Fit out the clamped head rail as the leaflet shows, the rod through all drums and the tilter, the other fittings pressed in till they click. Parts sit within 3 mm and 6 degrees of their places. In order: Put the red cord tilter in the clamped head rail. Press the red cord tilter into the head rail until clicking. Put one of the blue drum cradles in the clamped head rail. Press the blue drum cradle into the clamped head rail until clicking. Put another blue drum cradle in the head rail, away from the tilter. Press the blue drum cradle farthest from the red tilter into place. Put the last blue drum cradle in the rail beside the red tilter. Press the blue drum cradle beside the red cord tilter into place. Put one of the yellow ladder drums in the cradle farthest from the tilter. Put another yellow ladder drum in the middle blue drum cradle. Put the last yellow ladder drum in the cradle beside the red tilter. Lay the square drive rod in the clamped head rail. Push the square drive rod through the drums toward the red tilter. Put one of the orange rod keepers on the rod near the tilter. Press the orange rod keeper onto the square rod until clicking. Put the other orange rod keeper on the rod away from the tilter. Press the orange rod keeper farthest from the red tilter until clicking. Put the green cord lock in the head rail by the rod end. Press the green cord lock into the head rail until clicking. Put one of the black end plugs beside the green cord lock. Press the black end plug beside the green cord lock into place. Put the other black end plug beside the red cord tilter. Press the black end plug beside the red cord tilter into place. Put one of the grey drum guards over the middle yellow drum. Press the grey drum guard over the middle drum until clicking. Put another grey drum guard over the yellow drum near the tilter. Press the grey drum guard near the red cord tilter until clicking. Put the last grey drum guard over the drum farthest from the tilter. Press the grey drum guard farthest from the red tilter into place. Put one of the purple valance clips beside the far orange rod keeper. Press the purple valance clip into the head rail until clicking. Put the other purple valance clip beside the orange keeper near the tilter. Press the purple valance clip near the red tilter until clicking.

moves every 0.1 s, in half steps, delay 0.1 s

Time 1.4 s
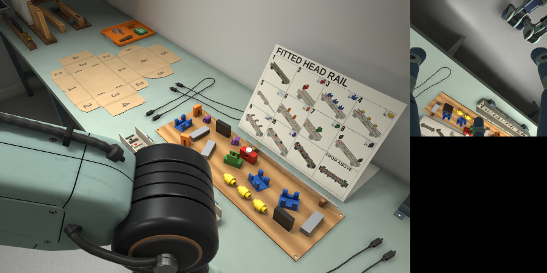C542 R492614288500600500421500561142t500418647i571541647m429541647e410526280

hold
B503501500
B512504500
B525508500
B537512500
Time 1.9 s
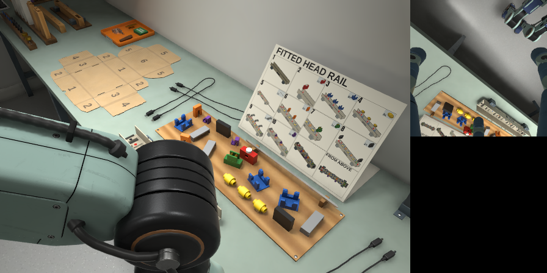C542 R494614292500600501421500561142t500418647i571541647m429541647e411526286

B547516500
B553518500
B558520500
B559520499
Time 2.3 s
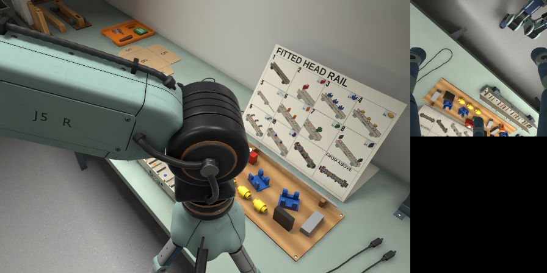C542 R501614312500600501421500561142t500418647i571541647m429541647e417526302

B558519499
B554518500
B548516500
B539513500
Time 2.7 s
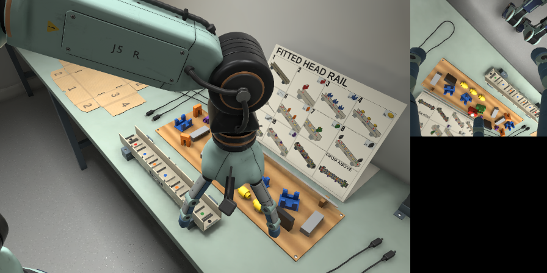C542 R510614338500600500421500561142t500418647i571541647m429541647e426526327

B529510500
B517506500
hold
hold
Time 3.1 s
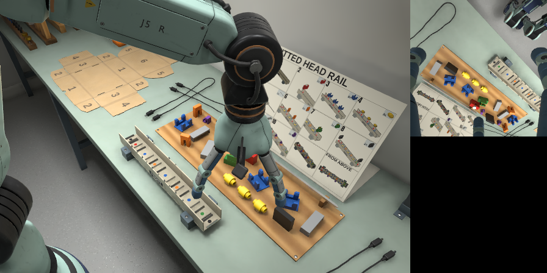C542 R514614349500600500421500561142t500418647i571541647m429541647e431526341

hold
hold
hold
hold
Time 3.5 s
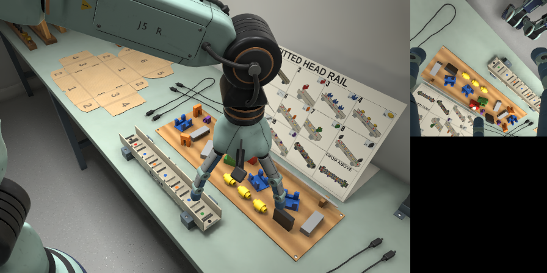C542 R513614348500600500421500561142t500418647i571541647m429541647e430526340

hold
R504490520500504500500t500508500i493496500m507496500
R510480546500510500500t500512500i490494500m510494500
R517484577500520500500t500511500i490495500m510495500
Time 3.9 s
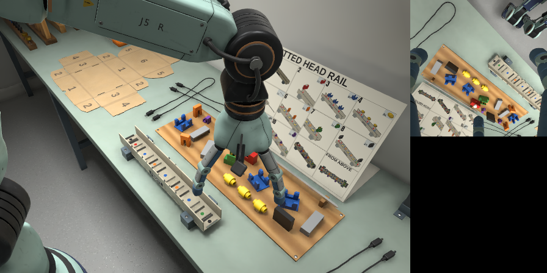C542 R514613351500600500422500563138t500423647i567538647m433538647e431526341

R522494599500528500500t500508499i491495499m509495499
R525500612500534500500t500506500i491495500m509495500
R526500616502540499500t500505500i491494500m509494500
R526500616502544499500t500506500i490494500m510494500
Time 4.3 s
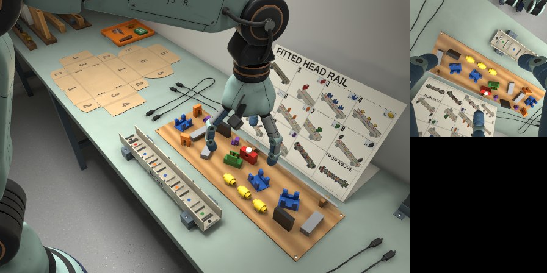C542 R518611373500600499439500579112t500434647i555532647m445532647e437529345

R525500615503546500500t500507500i490494500m510494500
R526502616503550500500t500508500i490494500m510494500
R526502616502552499500t500508500i490494500m510494500
R526502616502552499500t500508500i490494500m510494500
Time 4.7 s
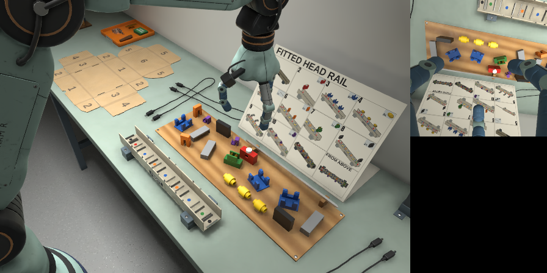C542 R525611402500600499476501597086t500444647i542524647m458524647e450538359

R525510612503552500500t500508500i489494500m511494500
R521538594503552500500t500509500i489494500m511494500
R517568574502548499500t500511500i489494500m511494500
R512586552502546499500t500512500i495497500m505497500
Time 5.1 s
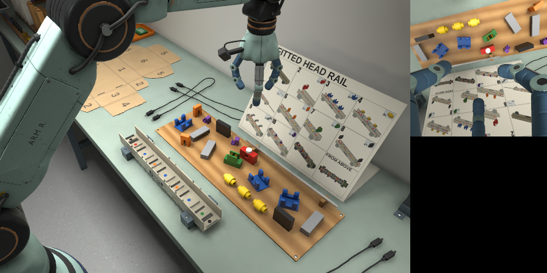C542 R528617422500600500510500599063t500453647i531518647m469518647e458549368

R508594535502544499500t500512500i495497500m505497500
R505594522502540499500t500512500
R504594515502538499500t500504499i492495498m508496498
R503592510502534499500t500516494i477487489m523487489
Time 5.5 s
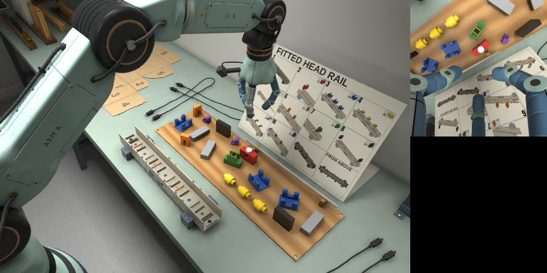C542 R530640430500600500545500589042t500469647i524514647m476514647e464559376

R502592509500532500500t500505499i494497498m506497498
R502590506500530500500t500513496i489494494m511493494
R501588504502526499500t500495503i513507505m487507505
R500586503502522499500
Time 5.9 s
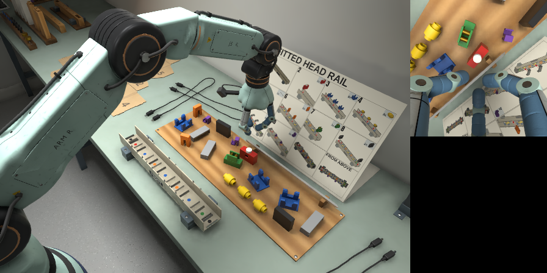C542 R531660431500600500564500577017t500479644i512507642m488507642e467567380

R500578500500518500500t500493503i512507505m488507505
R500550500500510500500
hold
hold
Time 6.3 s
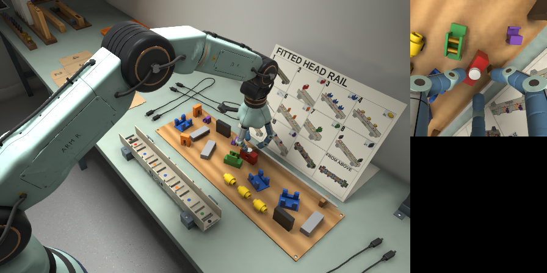C542 R531671431500600500570500571039t500472646i523514646m476513646e470571382

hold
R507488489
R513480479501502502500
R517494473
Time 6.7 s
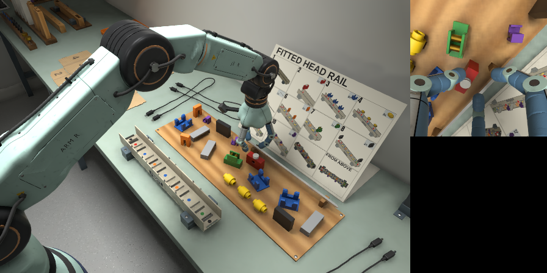C542 R532669430500600500570500571040t500472647i524514647m476514647e470571381

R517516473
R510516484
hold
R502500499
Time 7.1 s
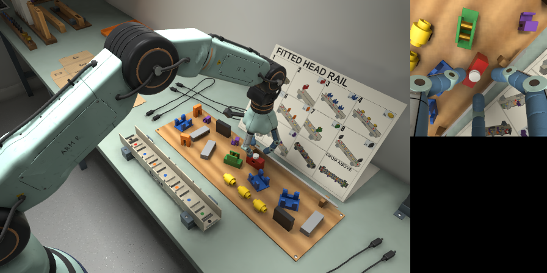C542 R534671425499600500571500571040t500472647i524514647m476514647e471571379

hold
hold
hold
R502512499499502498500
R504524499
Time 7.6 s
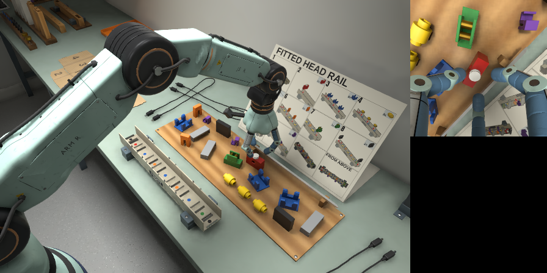C542 R534671425500600500571500570040t500472647i524514647m476514647e472571379

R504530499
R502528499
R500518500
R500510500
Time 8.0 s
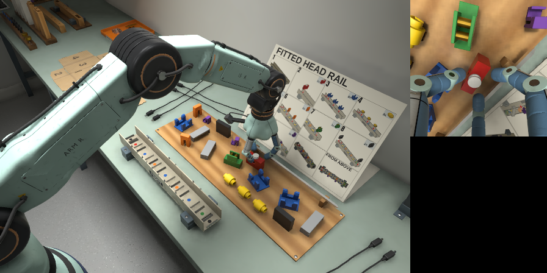C542 R535677425500600500572500570040t500472647i524514647m476514647e473574380

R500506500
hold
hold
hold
